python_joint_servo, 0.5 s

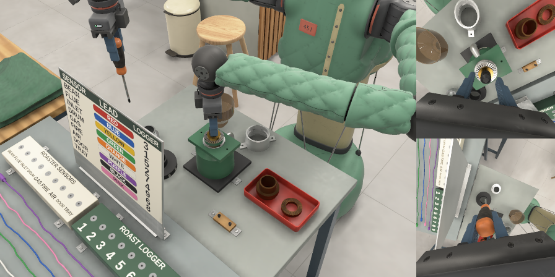R joints 118 49 -92 94 109 -107 -67, 768 -305 403, 0 1 -100, -91 -41 -1, 29. L joints 101 22 -90 105 -80 91 -151, 681 -85 183, 0 0 -100, 82 57 0, 46. Torso joints 513. Camera 1343 394 989, -55 -42 -72, -56 83 -5
right.servo_j([2.056, 0.861, -1.608, 1.642, 1.911, -1.860, -1.164])
right.gripper.move(0.029)
left.servo_j([1.758, 0.382, -1.566, 1.837, -1.391, 1.593, -2.643])
left.gripper.move(0.046)
torso.move(0.513)

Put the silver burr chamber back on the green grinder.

right.servo_j([2.055, 0.860, -1.609, 1.642, 1.910, -1.859, -1.165])
right.gripper.move(0.023)
left.servo_j([1.819, 0.430, -1.618, 1.971, -1.351, 1.534, -1.688])
left.gripper.move(0.092)
